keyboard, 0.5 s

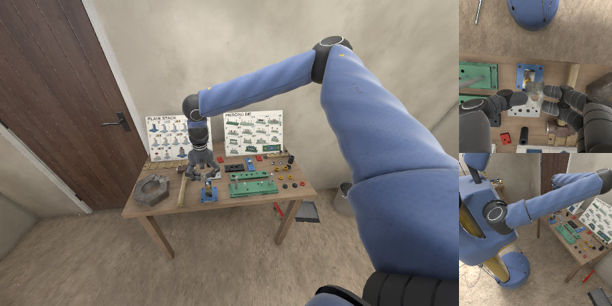R -129 557 513, -3 100 0, -99 -3 -15, 23, tips 0 -25 159, 15 21 160, -15 21 160. Base. Head -14 38. Camera 1499, 0 62 78, 100 0 0

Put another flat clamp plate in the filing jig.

> d14 f19 s1 e1 x15
